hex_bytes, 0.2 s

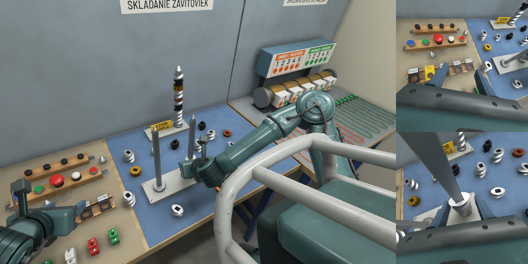R 14 571 502, -24 65 72, 95 -1 32, 58. L -294 507 284, -9 66 75, 99 0 12, 62. Base. Camera 651, 5 64 76, 100 -7 0

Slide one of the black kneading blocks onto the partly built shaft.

8027FF7F68008008006FD800800800800800800708800800800
